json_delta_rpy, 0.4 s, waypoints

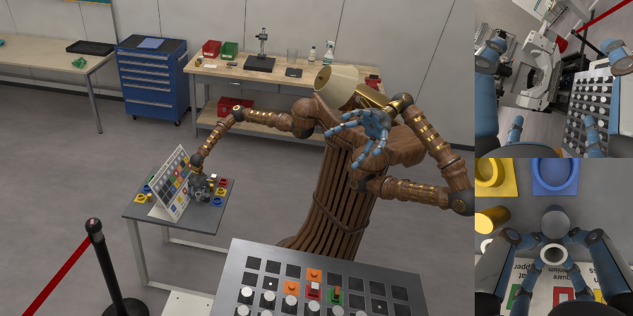R 637 -467 814, 0 0 -100, 99 12 0, 41, tips 0 -30 179, 31 0 180, 0 30 179, -30 0 179. L 335 337 1656, 95 16 -28, 10 -97 -22, 195, tips 0 110 179, 110 0 179, 0 -110 179, -110 0 179. Base. Camera 1163 1062 2346, -37 -71 -61, -90 44 3

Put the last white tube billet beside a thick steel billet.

{"right": {"position": {"x": 0.4, "y": 0.2, "z": 9.2}, "grip": 0.29, "thumb": {"thumb_x": 0.0, "thumb_y": -10.2, "thumb_z": -0.3}, "index": {"index_x": 9.8, "index_y": 0.0, "index_z": -0.2}, "middle": {"middle_x": 0.0, "middle_y": 9.7, "middle_z": -0.2}, "ring": {"ring_x": -9.9, "ring_y": 0.0, "ring_z": -0.2}}, "left": {"position": {"x": 1.2, "y": -1.0, "z": 0.0}, "rotation": {"roll": -0.1, "pitch": 0.0, "yaw": 0.0}}, "base": {"forward": -0.1, "left": 0.1, "turn_left": 0.0}}
